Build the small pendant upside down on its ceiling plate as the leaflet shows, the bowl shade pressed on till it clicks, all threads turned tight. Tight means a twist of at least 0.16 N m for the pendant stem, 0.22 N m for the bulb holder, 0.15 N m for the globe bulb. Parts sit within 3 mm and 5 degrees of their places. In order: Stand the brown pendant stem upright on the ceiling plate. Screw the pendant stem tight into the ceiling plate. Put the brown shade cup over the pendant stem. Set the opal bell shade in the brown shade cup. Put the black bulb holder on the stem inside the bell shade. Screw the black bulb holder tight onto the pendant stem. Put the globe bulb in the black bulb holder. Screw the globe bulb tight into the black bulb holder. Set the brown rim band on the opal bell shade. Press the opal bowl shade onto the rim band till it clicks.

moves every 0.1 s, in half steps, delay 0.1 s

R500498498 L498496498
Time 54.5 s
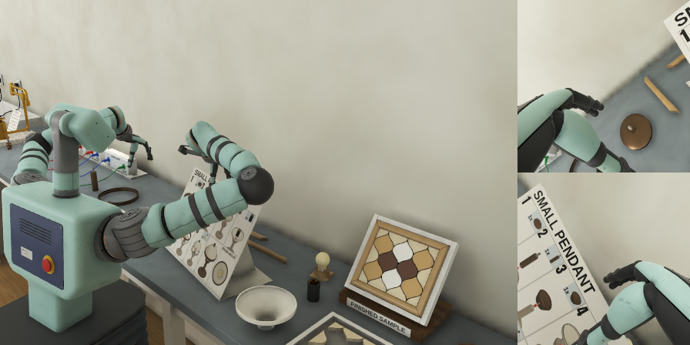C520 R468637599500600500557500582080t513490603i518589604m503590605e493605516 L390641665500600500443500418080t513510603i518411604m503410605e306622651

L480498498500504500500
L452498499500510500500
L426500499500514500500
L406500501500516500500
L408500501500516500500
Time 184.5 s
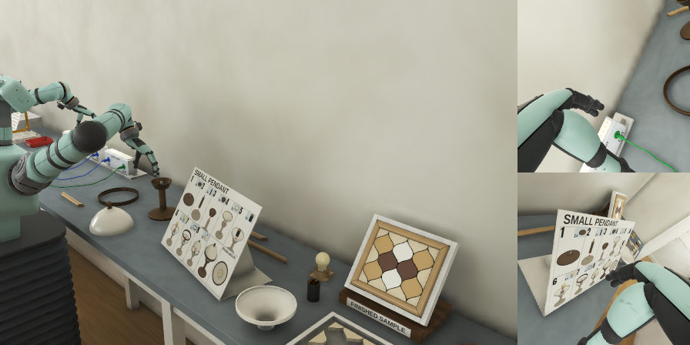C520 R400641642500600500580500440080t513485601i517594602m503593603e376594582 L307641777500600500405500469080t513511603i518411604m503410605e213618768

hold
R498498498
hold
hold
B500495500
B500485500
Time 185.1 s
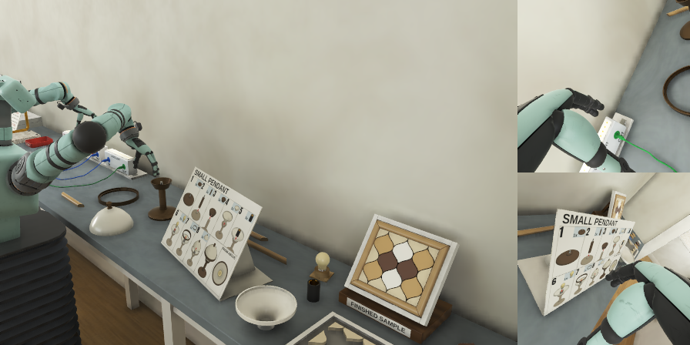C520 R400641642500600500580500440080t513485601i517594602m503593603e376594581 L307642777500600500405500469080t513511603i518411604m503410605e213618768

B500474500
B500464500
B500456500
B500449500
B500443500
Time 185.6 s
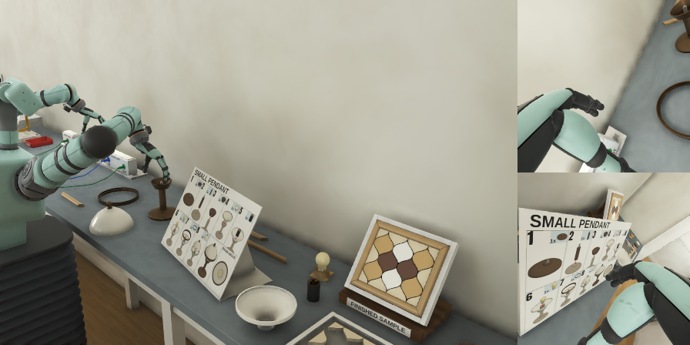C520 R413641628500600500580500440080t513485601i517594602m503593603e387594569 L320642763500600500405500469080t513511603i518411604m503410605e225618756

B500438500
B499436500
B499435499
B500436499
B500439500
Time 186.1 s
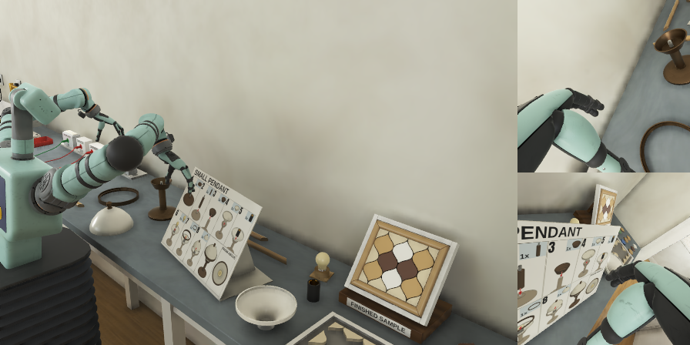C520 R437641602500600500580500440080t513485601i517594602m503593603e410594544 L344642738500600500405500469080t513511603i518411604m503410605e248618731

B500443500
B500449500
B500457500
B500466500
B500475500
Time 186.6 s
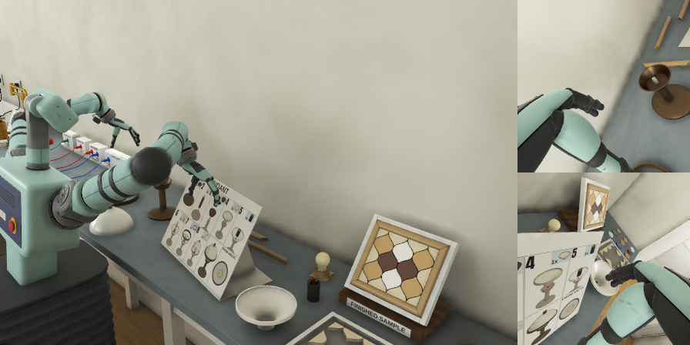C520 R457641580499600500580501440080t513485601i517594602m503593603e431594522 L364641716500600500405500469080t513511603i518411604m503410605e268618709

B500485500
hold
hold
R502508478508508501500t500502501i500498501m500499501 B500500500
R517524446517518506500t500507503i500492503m500494502
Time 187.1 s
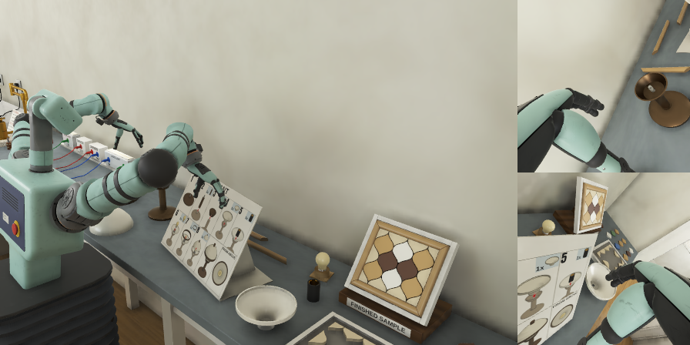C520 R460641577500600501579501439080t513485601i517594602m503593603e436594517 L367642713500600500405500469080t513511603i518411604m503410605e273618703

R530538421525526510500t500512503i500487503m500488502
R535544408529532509500t500512502i500488502m500488501
R533546404529534509500t500509501i500491501m500489501e460594420
R531546406529534511500t500503500i500491500m500488500e442568425
R529544407531536511500t499505500i500488500m500488500e431554433
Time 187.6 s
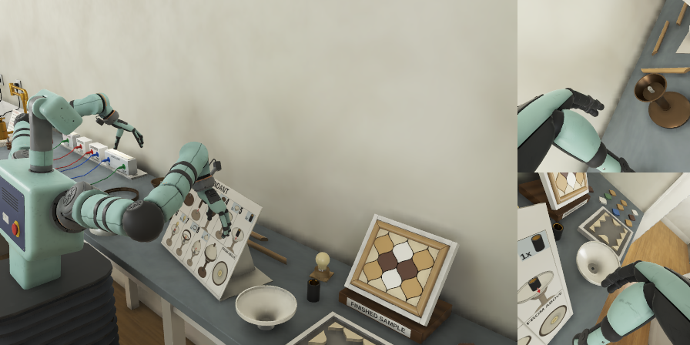C520 R468653555494596528559526423068t513499604i517579605m503579605e431617496 L368641712500600500405500469080t513511603i518411604m503410605e274618703

R529544407533538509500t499509500i500489500m500488500e434552448
R531546406531538509500t500512500i500490500m500495500e437550456
R531548406531536511500t500511500i500495500m500495500e447538469
R531548406533536511500t500503500i500497500e451522477
R531548408533538509500t501515498i500489498m500491498e458510482
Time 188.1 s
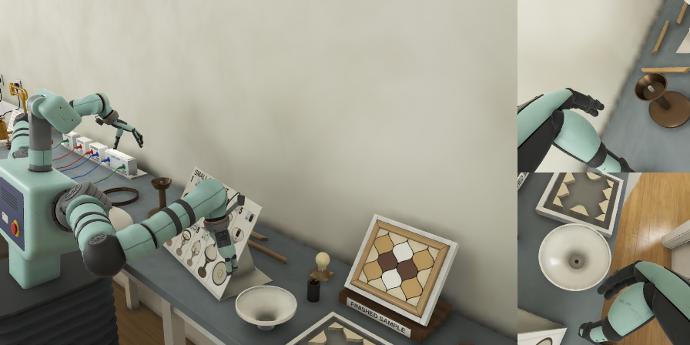C520 R477666530500581558526556421042t513511605i517565605m504566605e412631482 L367642713500600500405500469080t513511603i518411604m503410605e274617703

R529546409531536509500t500503500i500499500m500498500e467502487
R527546409531534509500t501510499i500494499m500496499e479496492
R527546413529534509500t500497501i500505501m500503501e496490498
R526542417527532509500e508486503
R523536429521526508500e515488507
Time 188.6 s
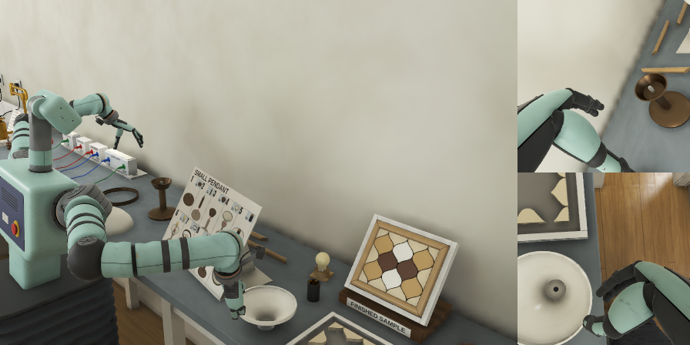C520 R486679505516561578495579439031t513518604i517561605m504562605e405632479 L367642713500600500405500469080t513511603i518411604m503410605e274618703

R517526448517520504500m500501500e521486508
R507512471508512501500
R501500492
hold
hold
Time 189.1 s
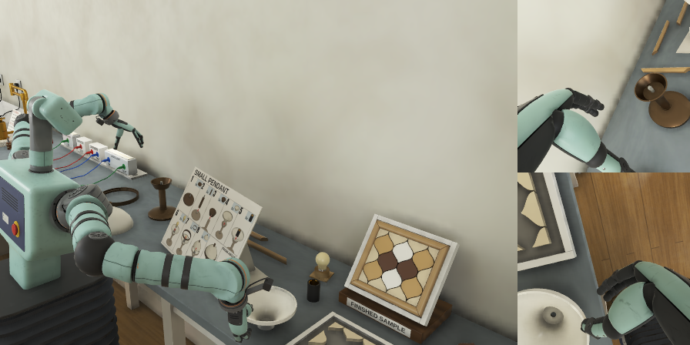C520 R490684496525553581485585449036t513515605i517563606m504564605e408629480 L367642713500600500405500469080t513511603i518411604m503410605e274618704

hold
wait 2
R496498502
hold
hold
R498496500
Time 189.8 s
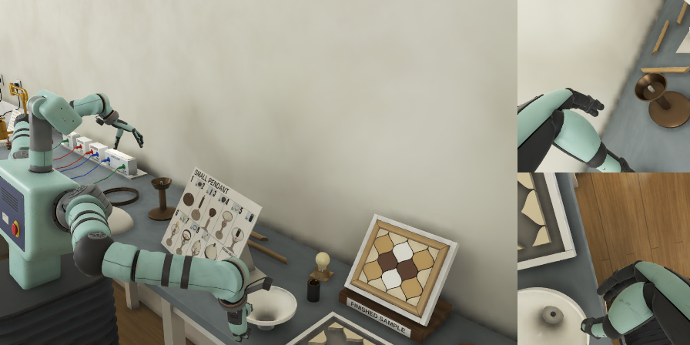C520 R490684496525553581485585449036t513515605i517563606m504564605e408629480 L367642713500600500405500469080t513511603i518411604m503410605e274618704

hold
R502504504
R509516511e521490508
R516524517
R518530522502500502500
R517530530
